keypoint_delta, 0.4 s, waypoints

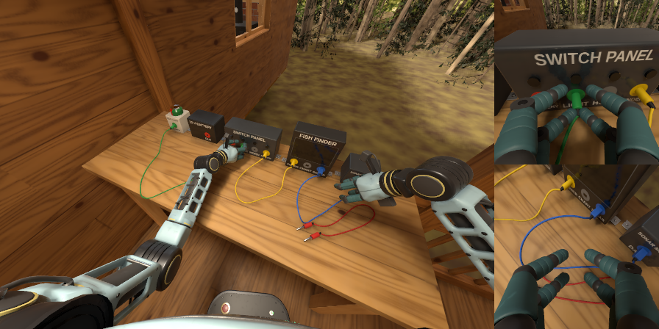R 306 434 286, -20 86 46, 92 0 40, 20, tips 19 -18 131, 19 18 131, -19 18 131, -19 -18 131. L -34 502 558, 48 35 80, 86 0 -51, 23, tips 19 20 131, 19 -19 131, -19 -7 130, -19 11 132. Base. Camera 566, 0 74 67, 100 0 0

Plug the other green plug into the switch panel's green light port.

R500500500496500498504500502t500499501i500500500m500500500r500500500 L504501507504499499497499503t500500500i500500500m500520489r500479490 B500500500
